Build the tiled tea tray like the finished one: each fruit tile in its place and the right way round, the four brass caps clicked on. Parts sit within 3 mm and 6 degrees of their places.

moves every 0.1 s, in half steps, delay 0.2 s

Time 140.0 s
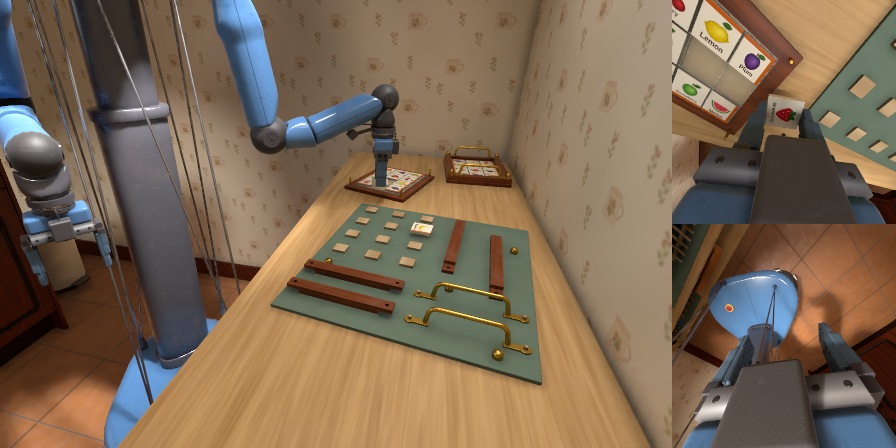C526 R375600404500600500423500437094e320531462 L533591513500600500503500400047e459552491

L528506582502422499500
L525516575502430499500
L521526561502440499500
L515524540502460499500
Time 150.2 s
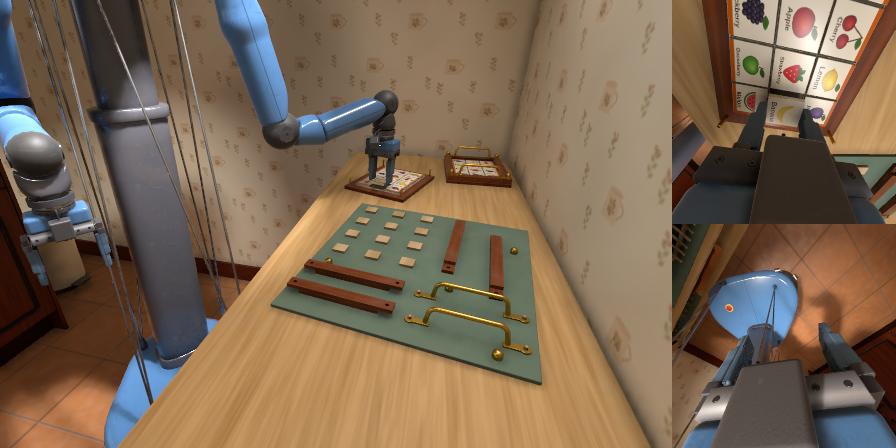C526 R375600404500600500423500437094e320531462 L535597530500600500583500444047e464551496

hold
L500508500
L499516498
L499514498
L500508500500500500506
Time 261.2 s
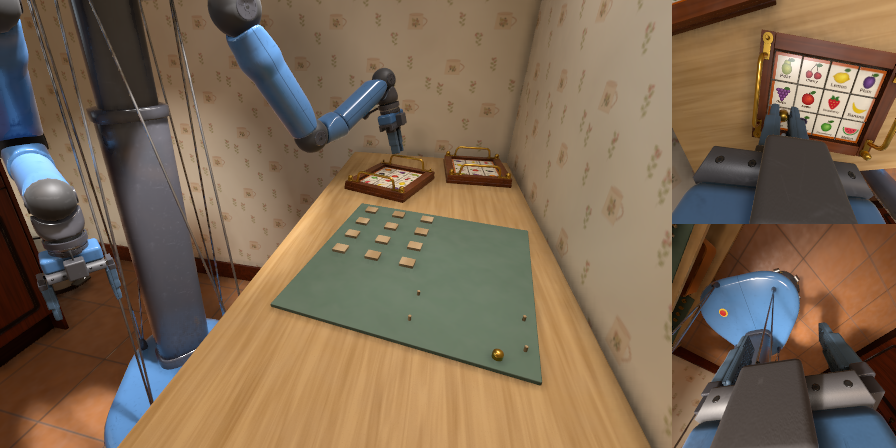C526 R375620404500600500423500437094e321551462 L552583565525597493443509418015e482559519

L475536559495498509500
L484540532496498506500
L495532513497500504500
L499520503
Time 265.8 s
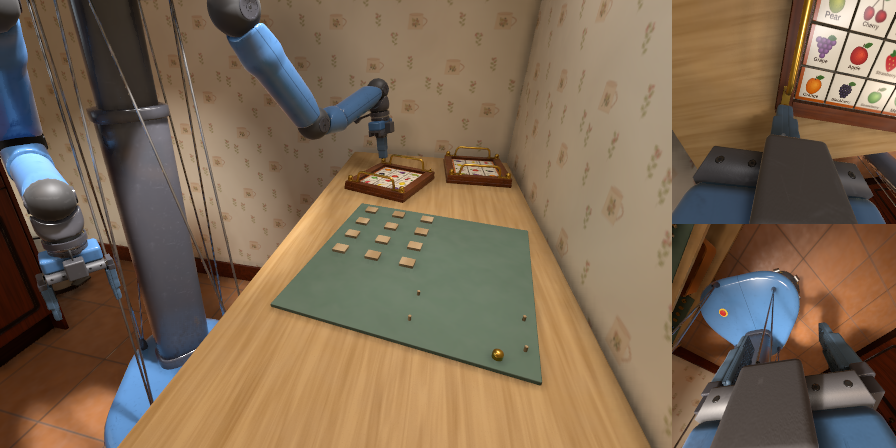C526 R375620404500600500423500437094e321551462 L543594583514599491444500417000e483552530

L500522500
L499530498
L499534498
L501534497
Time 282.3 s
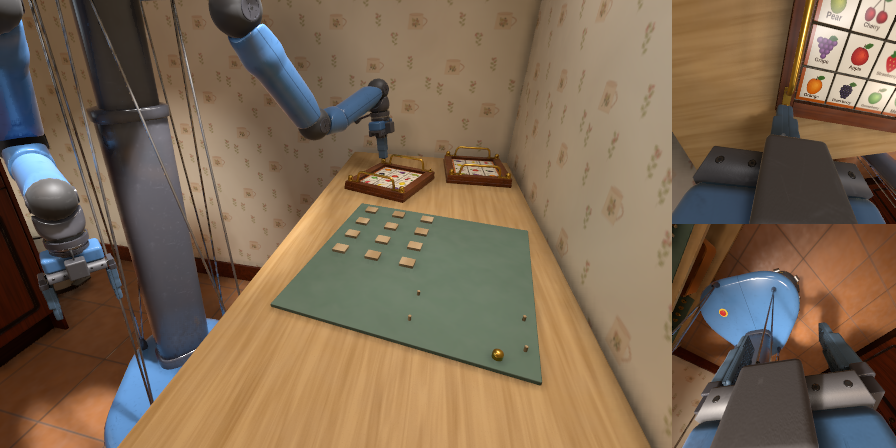C526 R375620404500600500423500437094e321552462 L544594583513599491444500417000e483553530

hold
hold
hold
hold
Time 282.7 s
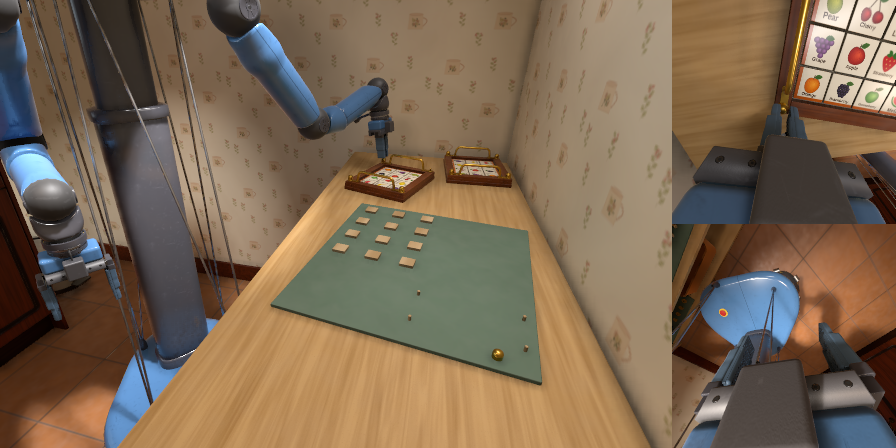C526 R375620404500600500423500437094e320551462 L543593583513599491444500417019e483552530

L501506497
L503516496
L504516498
L503510501
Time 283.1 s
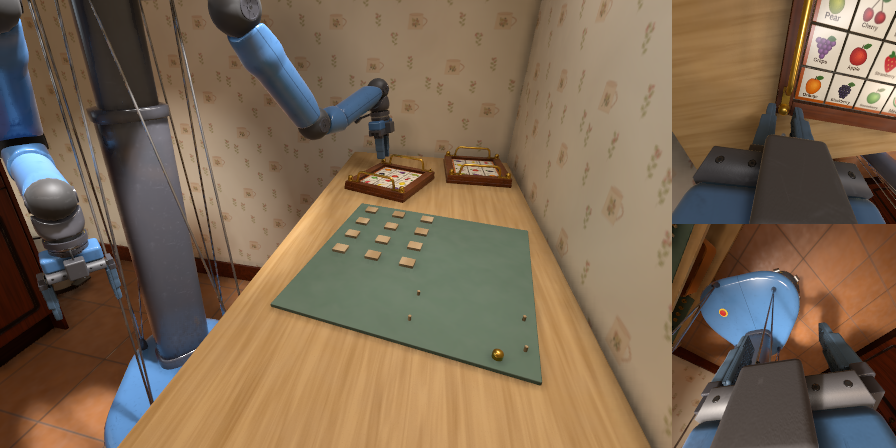C526 R375620404500600500423500437094e321551462 L543594583513599491444500417024e483552530

hold
hold
L500498500500500500476
hold
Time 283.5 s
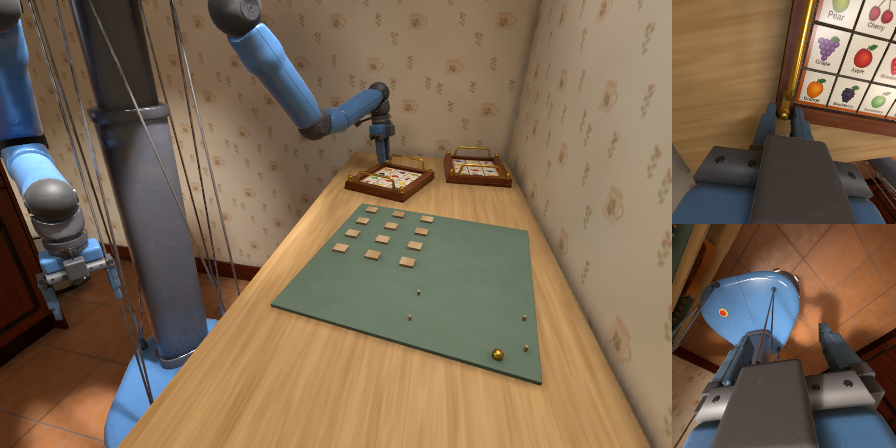C526 R375620404500600500423500437094e321551462 L544597583513599491444500417024e483553530

L500500500
hold
hold
hold
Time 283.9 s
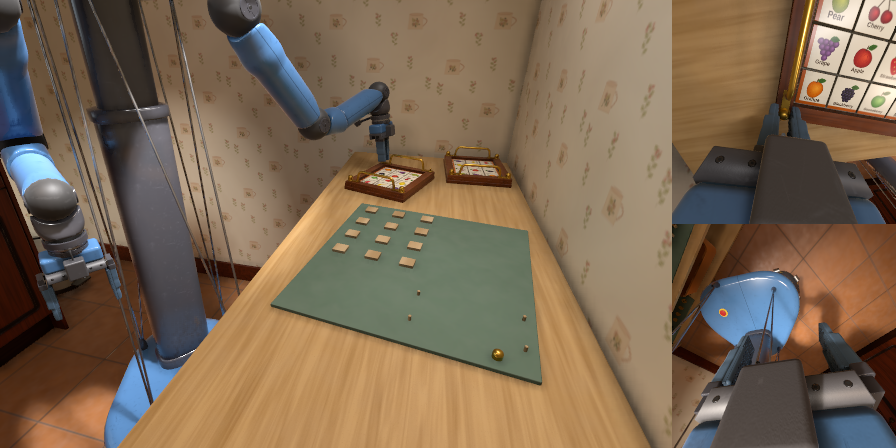C526 R375620404500600500423500437094e321551462 L544596583513599491444500417015e483553530

hold
L500498500
L500496500
L500496500
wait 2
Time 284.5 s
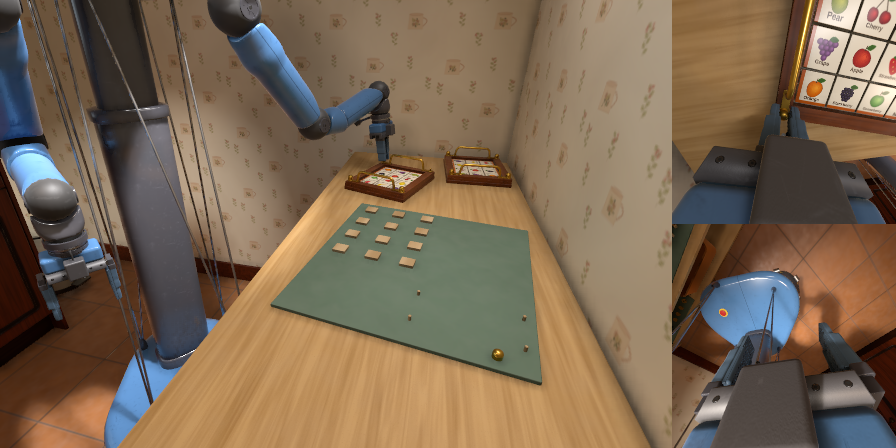C526 R375620404500600500423500437094e321551462 L544596583513599491444500417015e483552530

hold
L500492500
L500486500
L500486500
L500490500
L500494500
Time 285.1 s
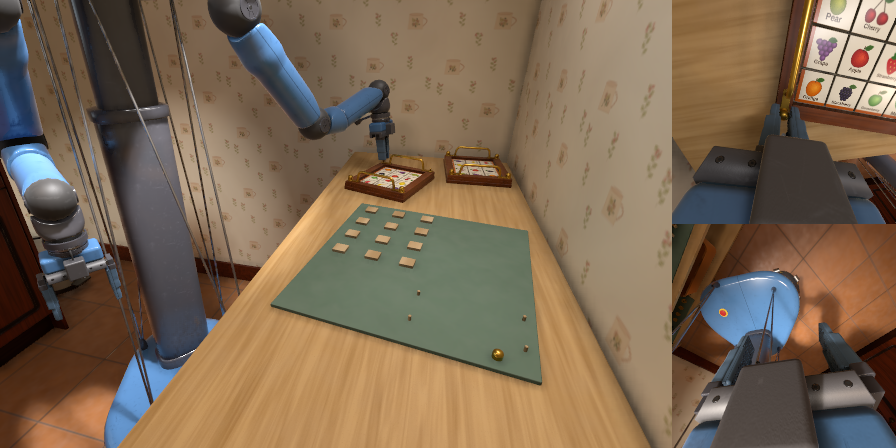C526 R375620404500600500423500437094e321551462 L544595583513599491444500417014e484552530

hold
hold
L497486499
L497474499
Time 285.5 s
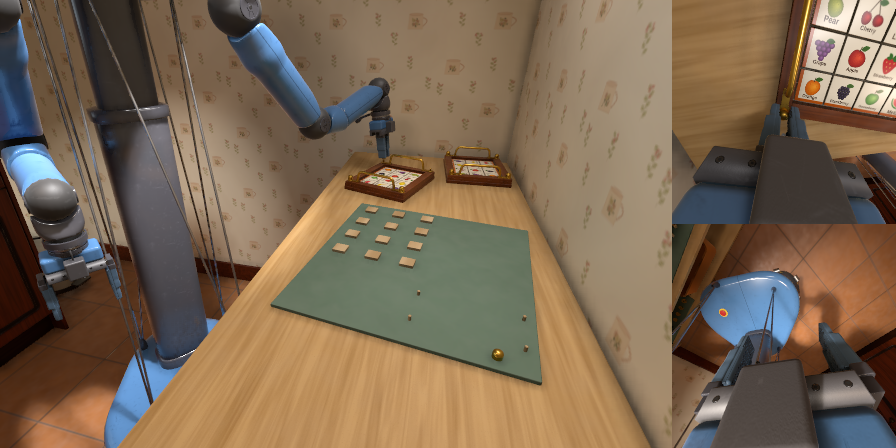C526 R375620404500600500423500437094e321551462 L544593583513599491444500417014e484552530

L500474500
L500480500
L500496500
L500514500
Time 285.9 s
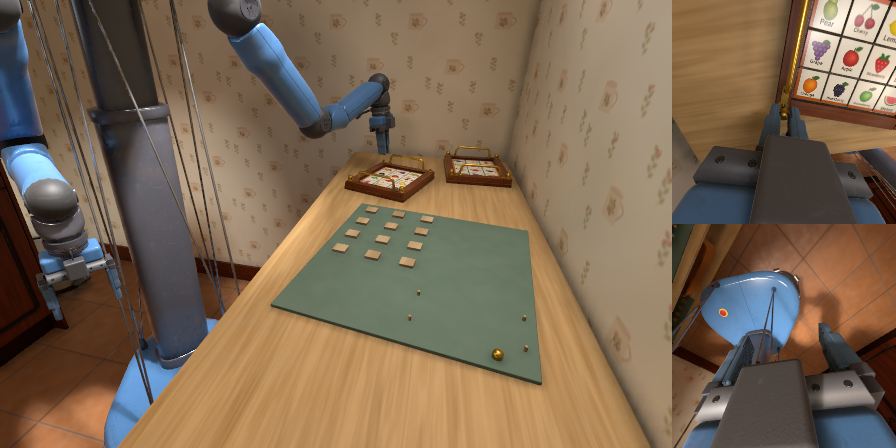C526 R375620404500600500423500437094e321551462 L544590583513599491444500417014e484552531

L500524500
L500524500
L500520500
L500514500
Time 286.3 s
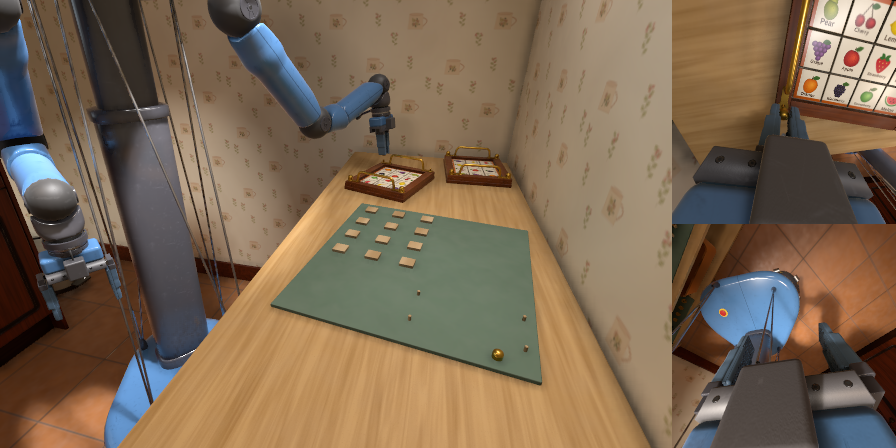C526 R375620404500600500423500437094e321551462 L544591583513599491444500417014e484552531

L500510500
L500510500
L500508500
L500508500
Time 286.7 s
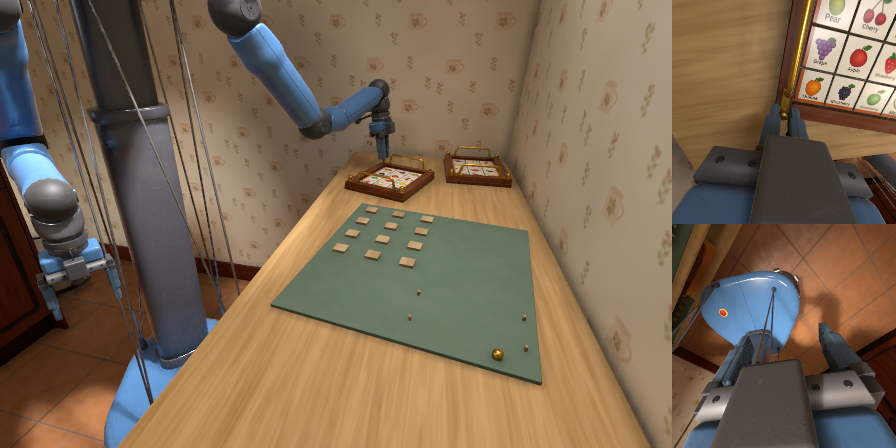C526 R375620404500600500423500437094e321551462 L544595583513599491444500417014e484552530

hold
hold
hold
L499500498500500500510
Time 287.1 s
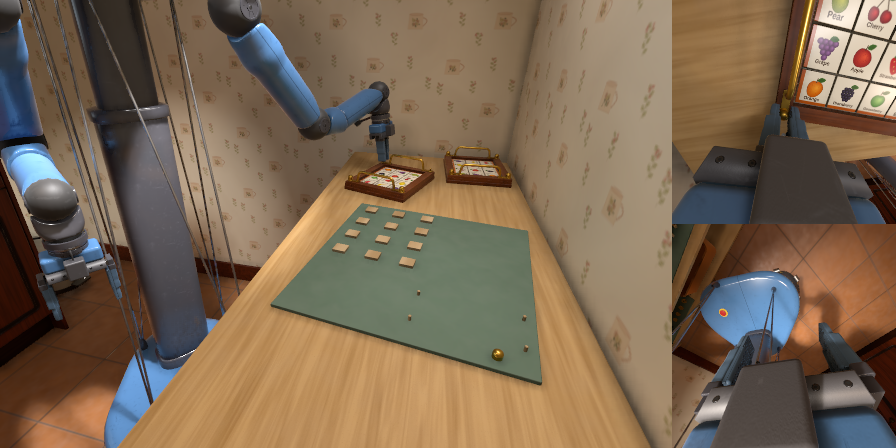C526 R375620404500600500423500437094e321551462 L544596583513599491444500417014e483553530

hold
hold
hold
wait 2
L501496502504500505500
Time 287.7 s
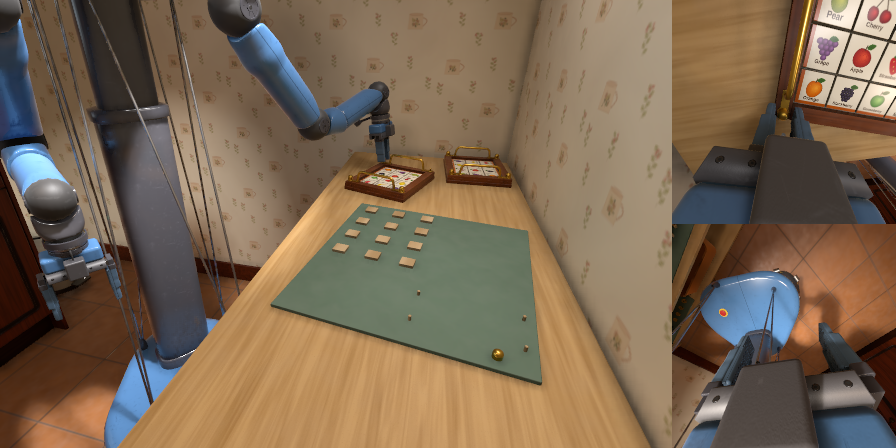C526 R375620404500600500423500437094e321551462 L544596583513599491444500417024e483553530

L501488502508500512500
L500484500510500515500
L500484500512500516500
L498488501509500514500
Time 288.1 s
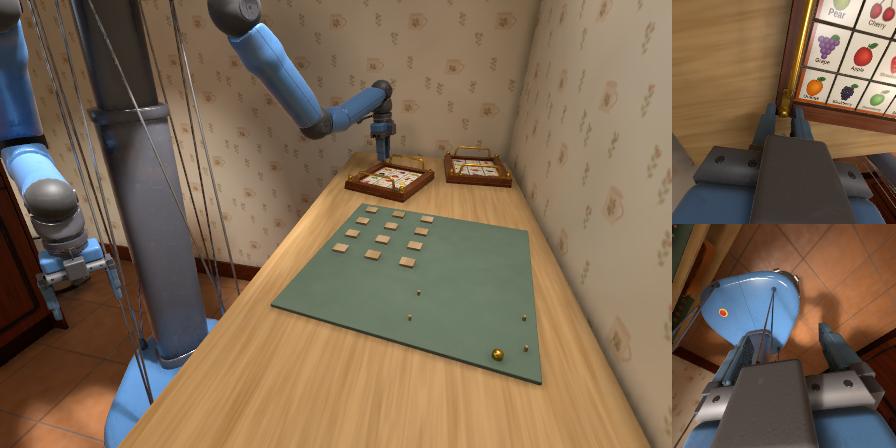C526 R375620404500600500423500437094e321551462 L544595583508600495444500417024e485552529

L500492500505500506500
hold
hold
L498500501498500501475
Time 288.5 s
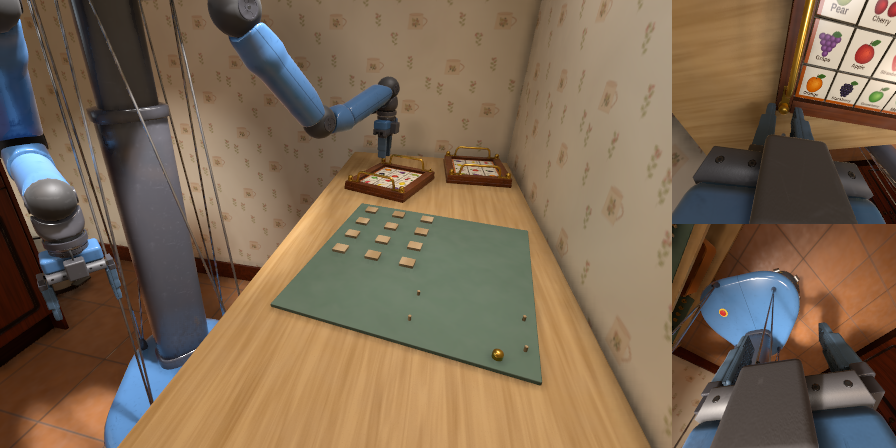C526 R375620404500600500423500437094e321551462 L544593583500600500444500417024e487551528

hold
hold
hold
hold
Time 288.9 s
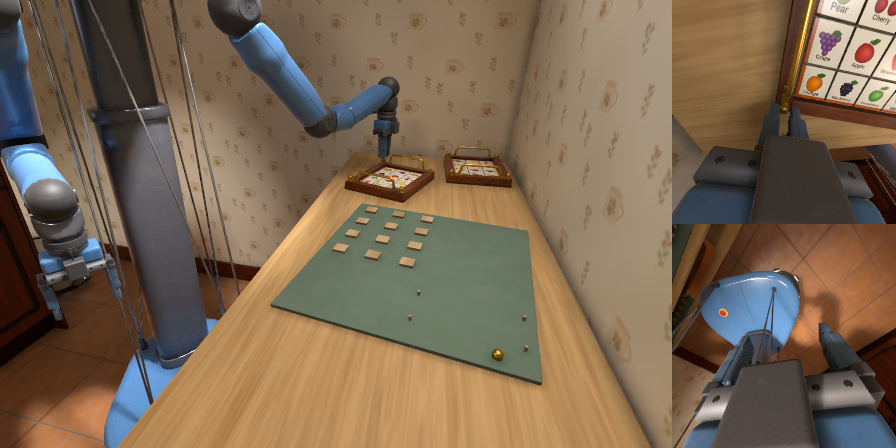C526 R375620404500600500423500437094e321551462 L544593583500600500444500417009e488551529

hold
L500502500
L500506500
L500508500
L500508500
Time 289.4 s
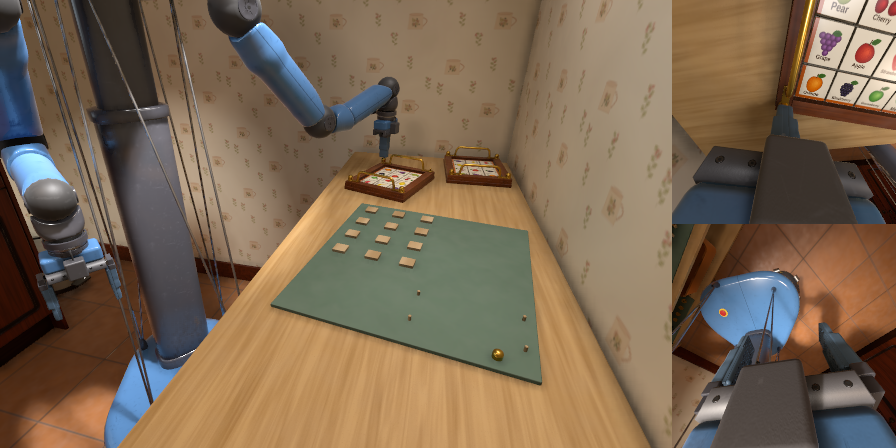C526 R375620404500600500423500437094e321551462 L544593583500600500444500417000e488551529

L500506500
hold
hold
L500518500
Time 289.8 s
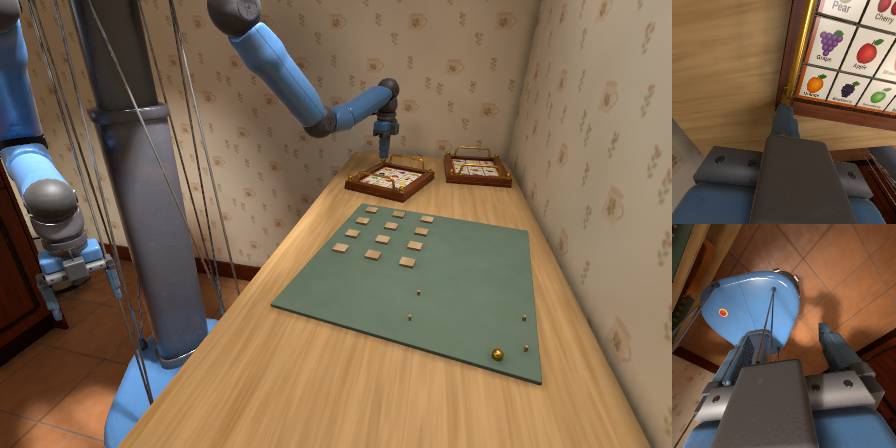C526 R375620404500600500423500437094e321551462 L544594583500600500444500417000e487551529

L500528500
L500538500
L500546500
hold
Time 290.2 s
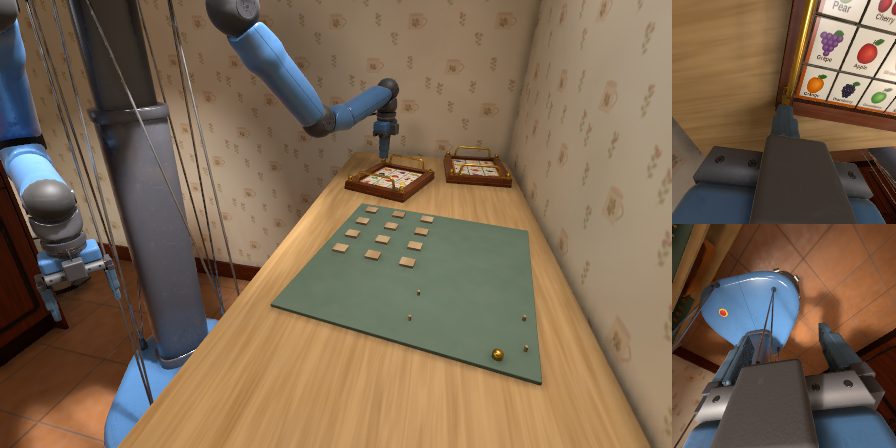C526 R374620403500600500423500437094e321551462 L544594583501600500444501417000e488551529

L499546498
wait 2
L499520498
L499498498499500503524
L499494498
